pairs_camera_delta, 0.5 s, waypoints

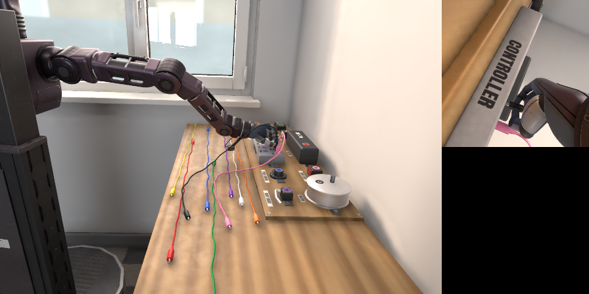R 204 -7 1027, 74 54 -40, 63 -35 69, 0, tips 12 31 89, 15 49 91, 5 38 52, -9 37 47, -18 36 43. Base. Camera 420, 3 -93 -36

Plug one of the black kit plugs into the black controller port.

position x=-2 y=+14 z=+4 rotation rx=+0.6 ry=-0.5 rz=+0.0 thumb thumb_x=+8 thumb_y=+24 thumb_z=-17 index index_x=+6 index_y=-25 index_z=-22 middle middle_x=+0 middle_y=+0 middle_z=+0 ring ring_x=+0 ring_y=+0 ring_z=+0 little little_x=+0 little_y=-1 little_z=+0 | base forward=+0 left=+0 turn_left=+0.0
